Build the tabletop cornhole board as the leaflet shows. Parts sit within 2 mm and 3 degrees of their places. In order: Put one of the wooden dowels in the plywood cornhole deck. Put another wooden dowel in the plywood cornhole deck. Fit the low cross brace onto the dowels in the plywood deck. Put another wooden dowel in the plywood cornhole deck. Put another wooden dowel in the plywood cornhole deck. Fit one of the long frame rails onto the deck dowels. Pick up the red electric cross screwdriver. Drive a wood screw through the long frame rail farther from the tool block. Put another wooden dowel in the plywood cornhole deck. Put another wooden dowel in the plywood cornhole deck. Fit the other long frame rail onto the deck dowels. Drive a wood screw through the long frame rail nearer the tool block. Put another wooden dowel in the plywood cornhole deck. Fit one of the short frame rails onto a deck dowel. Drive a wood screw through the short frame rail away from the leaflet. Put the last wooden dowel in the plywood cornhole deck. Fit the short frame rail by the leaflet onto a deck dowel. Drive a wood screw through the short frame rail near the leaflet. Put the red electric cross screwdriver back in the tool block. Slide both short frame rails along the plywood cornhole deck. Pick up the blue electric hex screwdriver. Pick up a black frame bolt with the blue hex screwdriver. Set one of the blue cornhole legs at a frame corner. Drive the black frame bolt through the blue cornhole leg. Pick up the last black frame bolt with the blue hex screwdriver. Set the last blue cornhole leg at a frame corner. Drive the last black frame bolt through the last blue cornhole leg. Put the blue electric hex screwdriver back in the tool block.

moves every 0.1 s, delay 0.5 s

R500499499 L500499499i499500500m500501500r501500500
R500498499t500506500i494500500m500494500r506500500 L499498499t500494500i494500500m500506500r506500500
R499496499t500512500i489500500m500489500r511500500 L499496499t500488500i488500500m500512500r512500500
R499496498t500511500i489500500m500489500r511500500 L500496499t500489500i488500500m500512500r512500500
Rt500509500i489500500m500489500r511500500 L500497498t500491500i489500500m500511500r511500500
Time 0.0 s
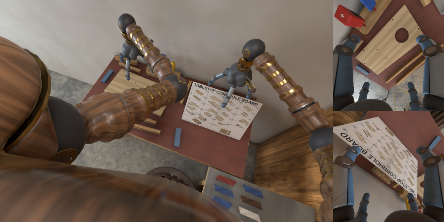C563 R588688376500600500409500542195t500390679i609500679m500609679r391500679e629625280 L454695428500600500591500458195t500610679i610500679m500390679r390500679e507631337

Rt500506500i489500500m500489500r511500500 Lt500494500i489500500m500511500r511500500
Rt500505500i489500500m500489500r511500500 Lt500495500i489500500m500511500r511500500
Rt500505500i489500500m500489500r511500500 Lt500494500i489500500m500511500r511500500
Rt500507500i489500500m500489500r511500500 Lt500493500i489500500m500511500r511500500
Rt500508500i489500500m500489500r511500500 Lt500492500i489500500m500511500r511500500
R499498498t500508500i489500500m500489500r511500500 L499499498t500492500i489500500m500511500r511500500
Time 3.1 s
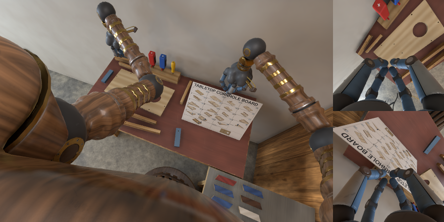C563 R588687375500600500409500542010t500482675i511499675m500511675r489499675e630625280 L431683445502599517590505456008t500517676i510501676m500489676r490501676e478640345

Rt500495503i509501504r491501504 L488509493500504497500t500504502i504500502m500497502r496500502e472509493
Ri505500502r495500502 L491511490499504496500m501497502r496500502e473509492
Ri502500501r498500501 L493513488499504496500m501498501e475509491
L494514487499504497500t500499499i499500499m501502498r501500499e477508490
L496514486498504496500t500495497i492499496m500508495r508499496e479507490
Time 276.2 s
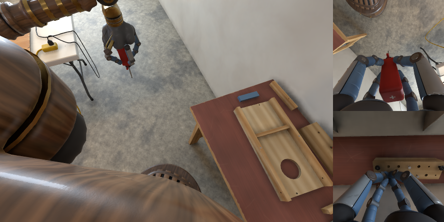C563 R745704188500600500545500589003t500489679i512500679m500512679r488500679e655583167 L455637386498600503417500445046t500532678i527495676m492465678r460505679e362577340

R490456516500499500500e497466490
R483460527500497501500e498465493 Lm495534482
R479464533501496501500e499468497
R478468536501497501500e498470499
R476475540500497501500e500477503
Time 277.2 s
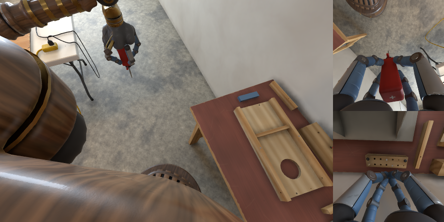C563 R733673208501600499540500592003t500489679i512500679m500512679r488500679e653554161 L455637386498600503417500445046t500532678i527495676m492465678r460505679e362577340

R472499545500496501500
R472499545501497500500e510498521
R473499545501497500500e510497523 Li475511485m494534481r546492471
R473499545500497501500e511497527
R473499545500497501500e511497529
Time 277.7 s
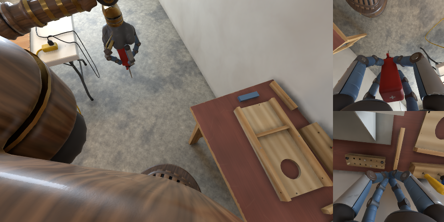C563 R719671233501600499534500594003t500489679i512500679m500512679r488500679e657547168 L455637386498600503417500445046t500532678i527495676m492465678r460505679e362577339

R473499545501496500500
R472499545501496500500
R473499545500497500500e510502533
R473499544500497500500e510502538
R473499545501497501500e508502536
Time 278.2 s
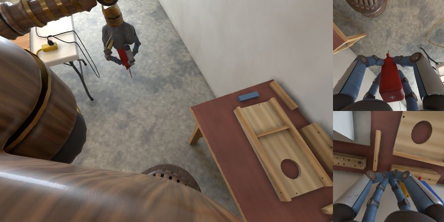C563 R704671259500600499528500596003t500489679i512500679m500512679r488500679e663545181 L455637386498600503417500445046t500532678i527495676m492465678r460505679e362577339

R473500545501497501500
R473500544500496500500
R473502544500496500500
R473504545501496500500e504510543
R473508544501497500500e502509545 Li476511486m494534481
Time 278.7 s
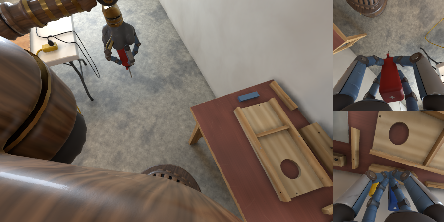C563 R688671288500600500521500598003t500489679i512500679m500512679r488500679e668545199 L455637385498600503417500445046t500532678i527495676m492465678r460505679e362577339

R474511543501497500500
R475515543501497500500
R475517542500497500500e496519547
R475518541500497499500
R475518541501496499500
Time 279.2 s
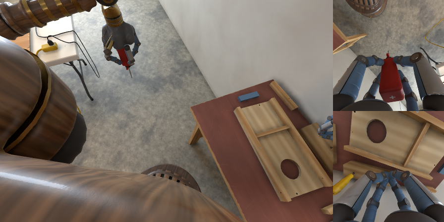C563 R675673311500600500515500599003t500489679i512500679m500512679r488500679e670550221 L454637385498600503417500445046t500532678i527495676m492465678r460505679e362577339

R476518541501497500500e490521545
R475519541501497500500
R475519541501496500500
R475519541501496500500
R476518541501497499500e478520546
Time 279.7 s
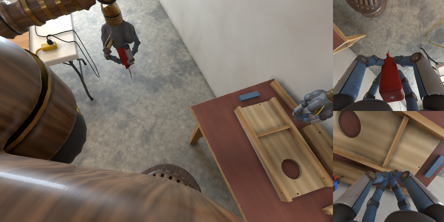C563 R662682335500600500508500600003t500489679i512500679m500512679r488500679e668559244 L454636385498600503417500445046t500532678i527495676m492465678r460505679e362576338

R478519537501497499500
R485520525
R493520511
R498512502
R500503499
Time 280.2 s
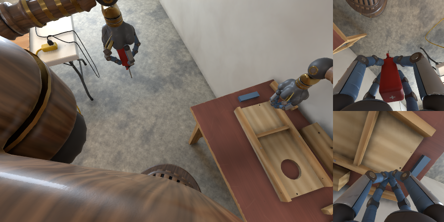C563 R648694359500600500502500600003t500489679i512500679m500512679r488500679e659572268 L454637385498600503417500445046t500532678i527495676m492465678r460505679e361577338

hold
hold
hold
hold
hold
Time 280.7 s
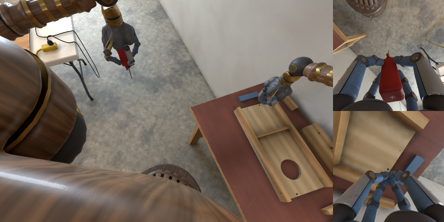C563 R644703366500600500500500600003t500489679i512500679m500512679r488500679e654579276 L454637385498600503417500445046t500532678i527495676m492465678r460505679e361577338

hold
Lt500475487i476511487r546491470
hold
R502499498t500503498i493500496m501493496r507501496
hold
R501500498
hold
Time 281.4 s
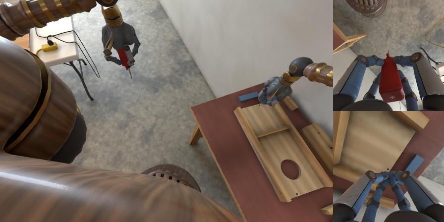C563 R644703366500600500500500600003t500489679i512500679m500512679r488500679e655579276 L454637385498600503417500445046t500532678i527495676m492465678r460505679e362577338

hold
R499505498499500500500
R499510498
R499511498500499500500
R499508498
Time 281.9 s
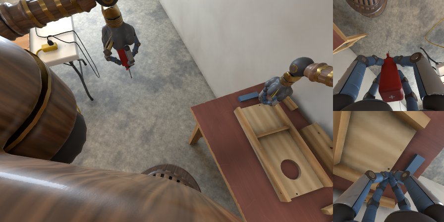C563 R644703366500600500500500600003t500489679i512500679m500512679r489500679e655579275 L454637385498600503417500445047t500532678i527495676m492465678r460505679e362577338

R499504498
hold
hold
R501500499
R501501499e497501505
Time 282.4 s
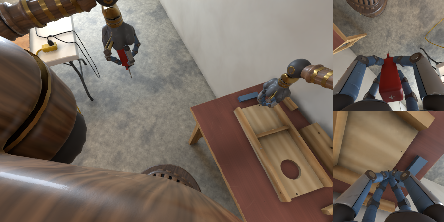C563 R644707366500600499499501600003t500489679i512500679m500512679r489500679e654583276 L454637385498600503417500445047t500532678i527495676m492465678r460505679e362577338

R501502499
R500503499
R500503498
R500502498
Ri492500496m500495498r506500497
hold
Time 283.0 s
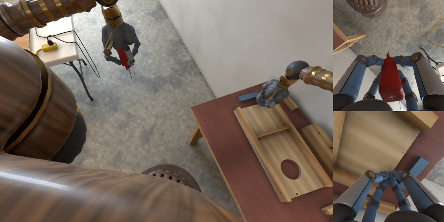C563 R644708366500600500500500600003t500489679i512500679m500512679r489500679e653582277 L454637385498600503417500445047t500532678i527495676m492465678r460505679e362577338

hold
R500502499t500510495i483500490m500485492r515500491
R501504499t500519488i471500479m500473481r528500480
R501506499t500527481i461501468m500463470r538501469
R501507499r537501470
Rm500464472
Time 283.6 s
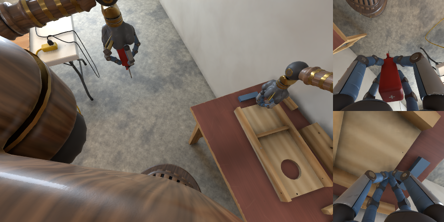C563 R644709366500600500499500600003t500489679i512500679m500512679r489499679e653583277 L454637385498600503417500445047t500532678i527495676m492465678r460505679e362577338

hold
hold
R501503499t500514492i479501487m500481488r520501488
R501501499t500501500i499500500m500499500r501500500
R501499499t500499500i501500500m500501500r499500500
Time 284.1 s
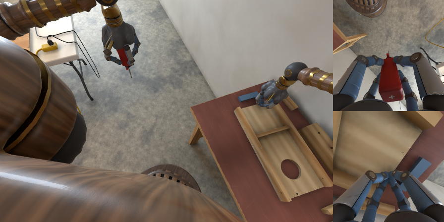C563 R644710366500600500499500600001t500490678i510499678m500510678r490499678e653584278 L455637385498600503417500445047t500532678i527495676m492465678r460505679e362577338

R501498498t500499499i501500499m500501499r499500499
R500494498t500499499i501500499m500502499r499500499
R500489499t500498499i502500499m500502499r498500499
R500491499
Rt500498500m500502500r498501500
Ri501501501m500502501r498501501
Ri501501501
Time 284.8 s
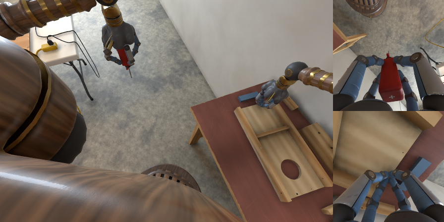C563 R644709366500600500499500600006t500487679i513499679m500513678r488499678e653583277 L454637385498600503417500445047t500532678i527495676m492465678r460505679e362577338

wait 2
Rt500504500i495500499m500496500r504500500
Ri495500499
R501501498t500504500i495500500m500495500r505500500
R501503498t500505500i495500500m500495500r505500500
R500503499t500505500i494500500m500494500r506500500
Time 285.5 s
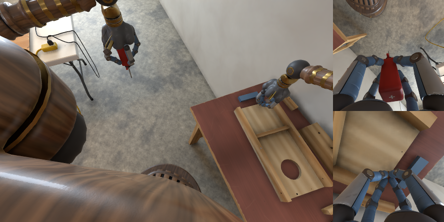C563 R644707366500600500499500600011t500485678i515500679m500516679r485500679e653582276 L454637385498600503417500445047t500532678i527495676m492465678r460505679e362577338

R500503499t500506499i494500499m500493499r507500499
R500505499t500506496i490500494m500490494r510500494e495504507
R500509499t500513491i480500486m500480486r519500486
R501513498t500521485i469500476m500470477r530500477
R501515498t500526481i463500470m500464471r536500471
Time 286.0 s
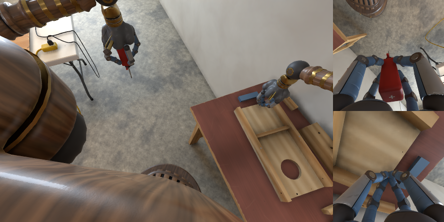C563 R644708366500600500499500600002t500489680i511500681m500511681r489500681e653583277 L454637385498600503417500445047t500532678i527495676m492465678r460505679e362577338

R501513498t500526481i462501469m500463469r538500469
R501513498i462501469
hold
Rt500526481
hold
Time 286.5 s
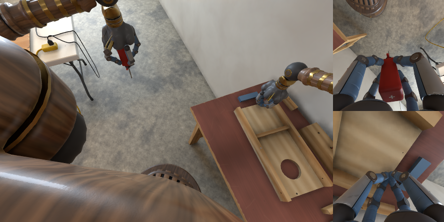C563 R645710367500600500500500600000t500491678i509499679m499509678r491500678e653585278 L455637385499600503417500445047t500532678i527495676m492465678r460505679e363577339

hold
R500499499t500513491i479500486m504482488r520502487
R502485500t500499500i500500501m504502501r500503500e503489499
R511473503502503498500i503499501m504502501e505480500
R519468506504506495500t500494500i508498501m503508501r495504499
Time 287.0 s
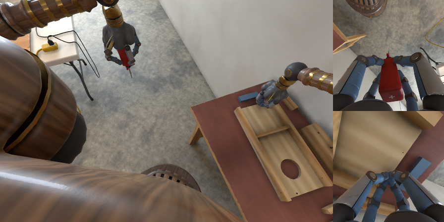C563 R645710367500600500500500600000t500491678i510499679m495506676r492498678e653585279 L455637386499600503417500445047t500532678i527495676m492465678r460505679e363577339

R527476508505508492500t500489501i512499500m503512501r491503499
R531489511506510491500t500484502i516500500m502516501r486503499 Lt500476487i475510486
R536497514507511490500t500482500i519500500m501519501r482501500
R538500515507511490500t500487499i515500500m501516500r485501500e493500511
R539501515507511490500m501510500
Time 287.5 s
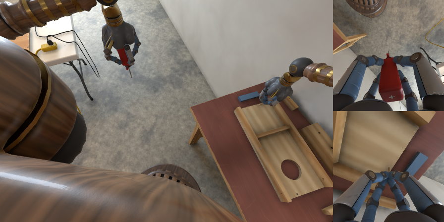C563 R648700368504600502504498600004t500488679i512500679m497511678r486497680e655576275 L454637385498600503417500445047t500532678i527495676m492465678r460505679e361576337

R539500515508511489500
R535500514508511489500
R531501512507510490500
R521507507505507493500e492522507
R511512503e493523505
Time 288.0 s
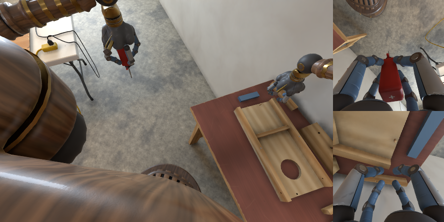C563 R669698376524597511523484596047t500466679i533500678m500533678r467500678e653575279 L454637385498600503417500445047t500532678i527495676m492465678r460505679e362577338

R505510500e494515505
Re496507504
hold
hold
hold
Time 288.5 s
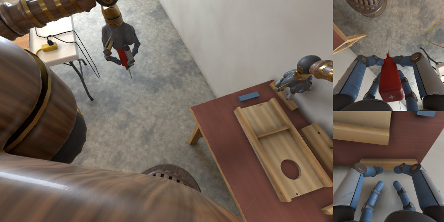C563 R684701382538591515534471590049t500466679i534500679m500534679r466500678e650582282 L454637385498600503417500445047t500532678i527495676m492465678r460505679e362577338

hold
R500509499
R499517500500500499500
R499519499
R500516499
R500514498
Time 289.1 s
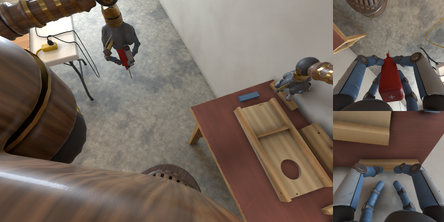C563 R684702382539591515533471590049t500466679i534500679m500534679r466500678e650583282 L454637385498600503417500445047t500532678i527495676m492465678r460505679e362577338

R500511498501500500500
R500506498
hold
hold
Rt500503500i498500500m500498500r502500500
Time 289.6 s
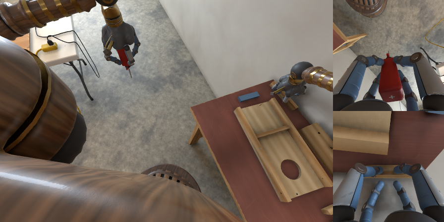C563 R684710382540591515533471590049t500466679i534500679m500534679r466500678e646590284 L454637385498600503417500445047t500532678i527495676m492465678r460505679e361577338

Rt500505500i495500500m500496500r504500500
Rt500505500
Rt500505500i495500500m500496500r504500500
Rt500505500i495500500m500496500r504500500
Rt500505500i495500500m500496500r504500500
Rt500501500i495500500m500495500r505500500
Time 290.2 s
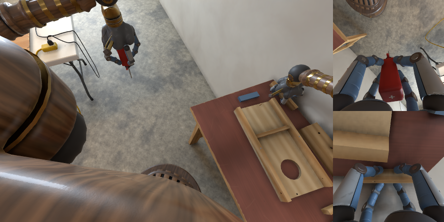C563 R684713382540590516533470590045t500468679i533500679m500533679r467500679e646592284 L454637385498600503417500445047t500532678i527495676m492465678r460505679e362577338

Rt500499500i495500500m500501500r500499500
Rt500503498i497500498m500497498r503499498
Rt500508497i492501495m500492496r508499496
Rt500511495i487501492m500486493r514500493
Rm501487494r513500494
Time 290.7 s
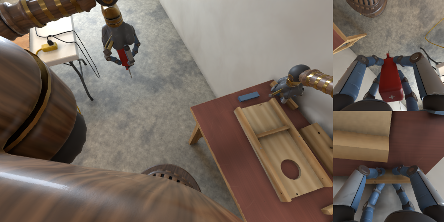C563 R684713382540590516533470590035t500474679i527500679m500528679r472501679e646592284 L454637385498600503417500445047t500532678i527495676m492465678r460505679e362577338

Rt500508496r512498494
Ri491503496m503491496r510496495
hold
Ri491504496m504491496r509495495
Rr509494496
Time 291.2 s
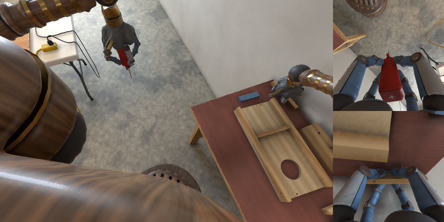C563 R684713382540590516533470590026t500478678i521498676m498523677r476502677e646592284 L454637385498600503417500445047t500532678i527495676m492465678r460505679e361577338

R500498499
R499490498
R498480498e504487500
R494467496i492505496m505492496r509493495e509476497
R489460494e511472495
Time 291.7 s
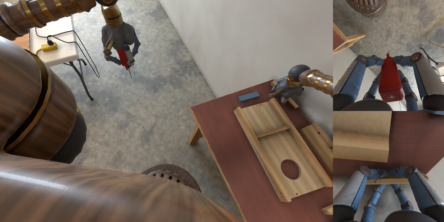C563 R684713382540590516533470590025t500478678i521498676m498523676r477502677e646592284 L454637385498600503417500445047t500532678i527495676m492465678r460505679e361577338

R486466493500505502500e507478496
R484478493501511503500e501487502
R484489494501514503500t500508496i492506496m506492496r509492496e497497505
R485495495502516504500e496503505
R484498494502517505500
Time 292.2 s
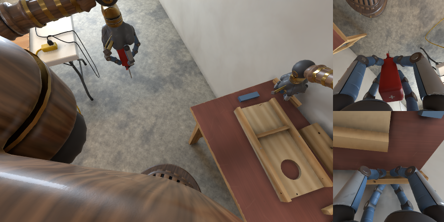C563 R681698381540590516534469589025t500478678i521498676m498523676r477502676e651581280 L454637385498600503417500445047t500532678i527495676m492465678r460505679e361577338

R485498493502517504500
R485498493502517504500i492507496m507492496r509491495
R484498493502517504500
R484499493502517504500e496503504
R484499493502517505500e497503503
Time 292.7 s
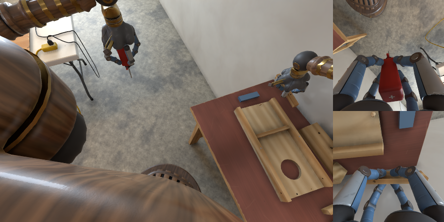C563 R673694378537593509557470576025t500478678i521498676m498523677r477502677e652577280 L454637385498600503417500445047t500532678i527495676m492465678r460505679e362577338

R485498493502517505500e497505504
R485498493502517504500t500509495i492508496m508492496r509490496
R484498493502517504500
R485499493502516504500
R485498492502516504500
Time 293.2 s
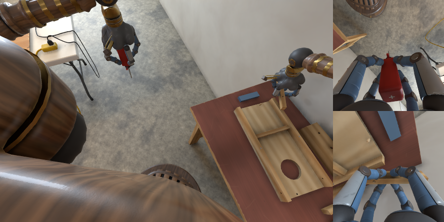C563 R664693375531595501581473551025t500478678i521498677m498523677r477502677e652578281 L454637385498600503417500445047t500532678i527495676m492465678r460505679e362577338

R485498493502517504500e499504500
R485499492502517504500e499504500
R485498493502517505500e500505498
R485498493502517505500e500506498
R485499493502517504500e500507498
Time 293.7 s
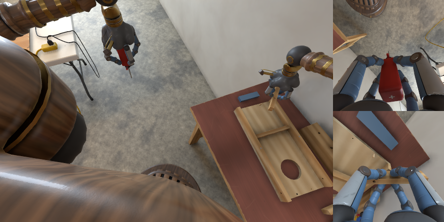C563 R654693372523597496595478521025t500478677i521498677m498523677r477502677e652580279 L454637385498600503417500445047t500532678i527495676m492465678r460505679e362577338

R485499492502517504500m509491495e501506496
R485498492502517504500
R485498493503516504500
R485499493503516505500
R489500494502517505500
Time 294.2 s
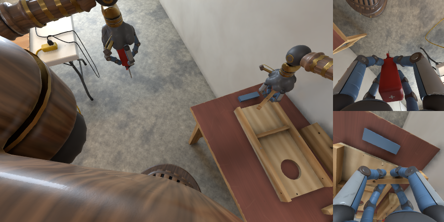C563 R645692368514599494598485487025t500478677i521498677m498523677r477502677e653582277 L454637385498600503417500445047t500532678i527495676m492465678r460505679e362577338

R492501495502515504500e501506496
R493508495501509502500e498508501
R493514495500503501500e496510503
R495511497
hold
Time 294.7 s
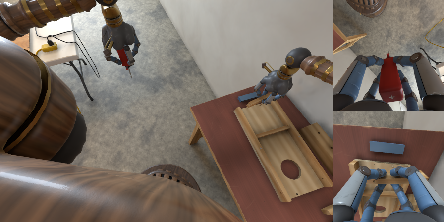C563 R637692365504600496589495455025t500478677i521498677m499523677r477502677e655586272 L454637385498600503417500445047t500532678i527495676m492465678r460505679e362577338

hold
hold
hold
R500500497501500497500 Li475510485r546490470
R500502496501500495500
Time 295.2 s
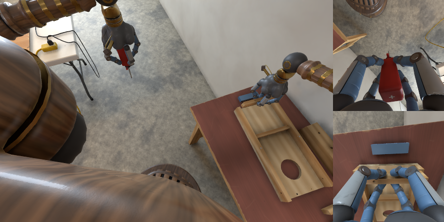C563 R634697364502600496586497448025t500478677i521498677m499523677r477502677e655588271 L454637385498600503417500445047t500532678i527495676m492465678r460505679e362577338

R499501497
R500500498500500499500
R500499498
hold
hold
R500503499
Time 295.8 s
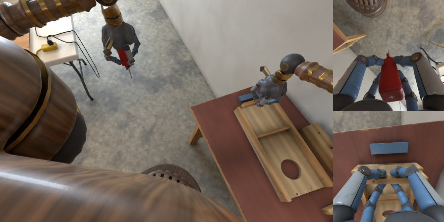C563 R634697363506600497585493448025t500478677i521498677m499523677r477502677e655588272 L454637385498600503417500445047t500532678i527495676m492465678r460505679e362577338

R500507498
R499507498
R500505499
R501506499500500502500t500510494
R501507499499500503500
R501507499499500503500
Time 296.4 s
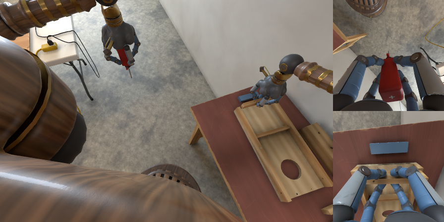C563 R634699363506600497585493448025t500478677i521498677m499523677r477502677e655589272 L454637385498600503417500445047t500532678i527495676m492465678r460505679e362577338

R501507499
R501508499500500501500e496505504
R501508498e496504505
R501508498
R501509499
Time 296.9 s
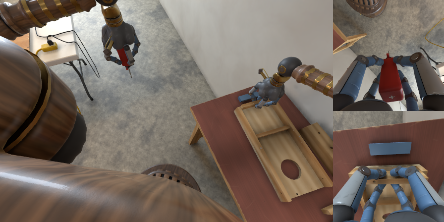C563 R634703363503600496586495448025t500478677i521498677m499523677r477502677e654592272 L454637385498600503417500445047t500532678i527495676m492465678r460505679e362577338

Ri493508497m509492496
R501506498
hold
hold
hold
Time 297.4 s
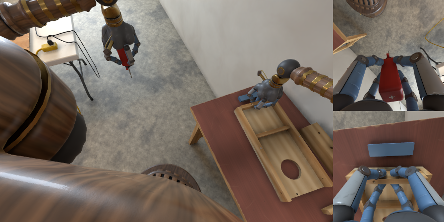C563 R634707364502600495586496448025t500478677i521498676m499523676r477502677e653594273 L455637385498600503417500445047t500532678i527495676m492465678r460505679e362577338

R501502498t500505498i496504499m504496499r505496498
R501500498t500499500i499500500m500499500r501500500
R501500498i501500500m500501500r499500500
R501498498t500498500i502500500m501501500r498499500
R500489498m501502500
R500480498 Lt500477488r546491470
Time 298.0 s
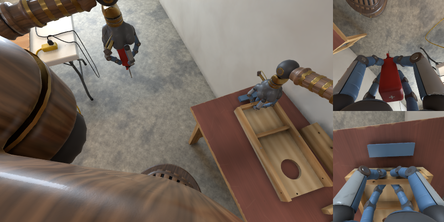C563 R634707364502600495586496448025t500478677i521498677m499523676r477502677e653594273 L455637385498600503417500445047t500532678i527495676m492465678r460505679e362577339

R500477498i500501499e503487501
R500480498m501500499e502488502
R500489499t500498500i503501500m501500500r499499500
R501497499t500497501i505501502m501502501r498499501
Rt500496501i505501502m501503502r497499501
